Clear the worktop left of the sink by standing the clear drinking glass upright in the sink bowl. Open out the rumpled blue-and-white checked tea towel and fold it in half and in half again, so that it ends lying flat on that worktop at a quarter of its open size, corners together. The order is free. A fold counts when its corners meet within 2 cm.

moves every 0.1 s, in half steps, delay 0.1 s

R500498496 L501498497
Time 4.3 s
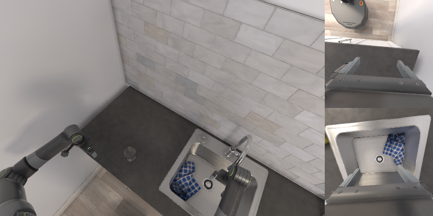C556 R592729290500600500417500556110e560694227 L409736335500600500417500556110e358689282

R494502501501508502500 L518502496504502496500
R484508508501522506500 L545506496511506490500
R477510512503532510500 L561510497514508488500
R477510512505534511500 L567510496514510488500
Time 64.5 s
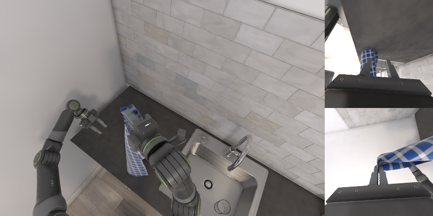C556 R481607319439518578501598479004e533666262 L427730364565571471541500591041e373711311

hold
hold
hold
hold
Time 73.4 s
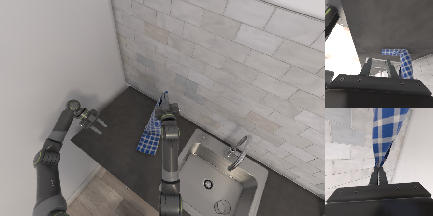C556 R514663384489504599404526489004e522695264 L427730364564571471541500591041e373711311

hold
R499494494501500502500 L502498495500498500503
R496462482499496512500 L505500488499492494500
R491424469496492524500 L510502479497486486506
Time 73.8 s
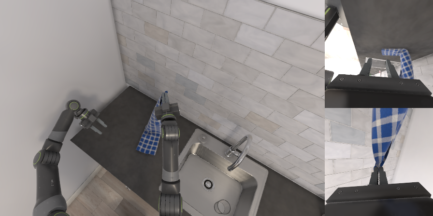C556 R514660383488504599403522487004e523694264 L428730363567569472538500592041e371712310

R489404461496490529500 L514500473496484482500
R489402461497490530500 L514500473495484480509
R490404462497490530500 L513502476496484482500
R491406464496490529500 L515504477496484482503
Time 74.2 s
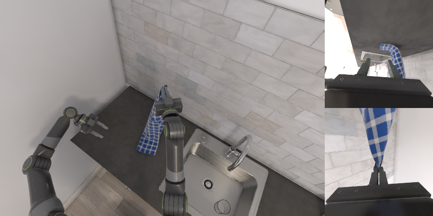C556 R512642376481503598402502481004e526687264 L430731359577560478528499596050e364712304

R491408464496490529500 L517502476495482480500
R490408462497488530500 L516502474496482482503
R492412461497490530500 L515502477496484482500
R493418463495490531500 L518502478497486484500
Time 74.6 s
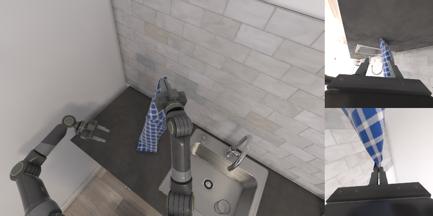C556 R509619368471501596407476472004e531670263 L434732354588546488513500599056e353711294

R493434472494492532500 L517504480499488485500
R496450478494494534500 L513502485501490488500
R497458479493496535500 L511502486500492491500
R499458480493496535500 L513502485500492491504
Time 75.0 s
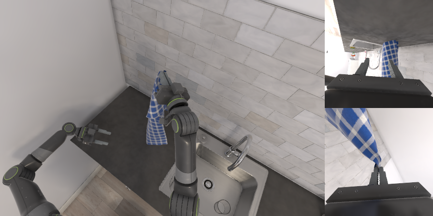C556 R508608364467498594416455470004e531663262 L437733351592538495506499600056e350711291

R497458479493496535500 L514502484502492490500
R496458478493496535500 L513500485502492490505
R497458477494496534500 L514502484502492490500
R497458477495496536500 L515502486501492488500
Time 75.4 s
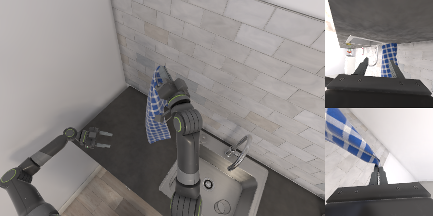C556 R507598361465495593435430471004e532655260 L441735348595530502499498600061e348712286

R497460479494496537500 L515502486501492488500
R497460479493496535500 L515502486500492491500
R498460479493496535500 L515502486500492491500
R497458477493496535500 L517502485500492491503
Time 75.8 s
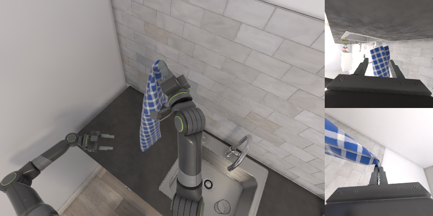C556 R507590358464491593454415474004e532651259 L444735347597524507493499600061e347715284

R498460479493496535500 L517502485502492490500
R496460478494494534500 L515502486502492490505
R497462479493494535500 L515502486500492491500
R498460479493496535500 L515502486500492491505
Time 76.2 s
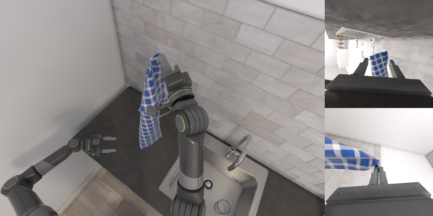C556 R506581354463487592480405478004e531645257 L448737344598516513487499599066e347720281

R497460477493496535500 L514502484501492488500
R498462479494496534500 L515502486502492490500
R498476483497498521500 L509502491500494496500
R500492491499500507500 L502500495499498498500
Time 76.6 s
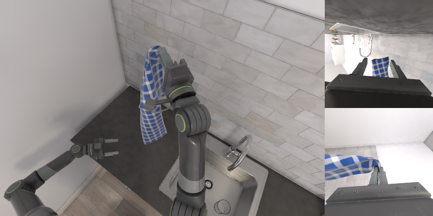C556 R505573351464483592506402484004e530639254 L451738342598509520480500598066e349727276

hold
hold
hold
hold
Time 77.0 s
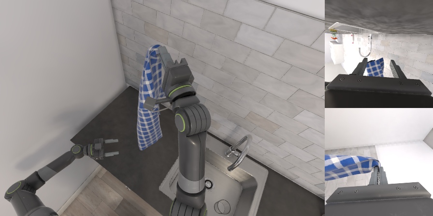C556 R506573351465483592506402484004e530639254 L451738342598509520480500598066e349727276

R500500491
R500500491
hold
hold
